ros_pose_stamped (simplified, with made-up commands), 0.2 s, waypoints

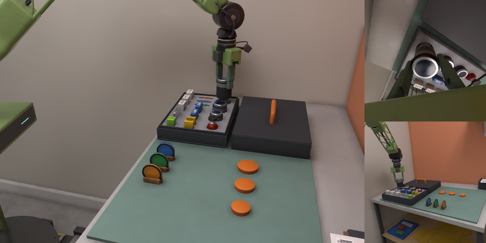R 915 221 939, 0 0 -100, 54 -84 0, 55. Base. Camera 834 -883 1332, -6 90 -44, 100 6 -1
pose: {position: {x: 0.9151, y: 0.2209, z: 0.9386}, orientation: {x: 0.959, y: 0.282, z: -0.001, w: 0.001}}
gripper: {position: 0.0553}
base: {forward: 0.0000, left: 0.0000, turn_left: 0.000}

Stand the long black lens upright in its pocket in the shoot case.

pose: {position: {x: 0.9140, y: 0.2228, z: 0.9316}, orientation: {x: 0.959, y: 0.282, z: -0.001, w: 0.000}}
gripper: {position: 0.0455}
base: {forward: 0.0000, left: -0.0002, turn_left: 0.000}
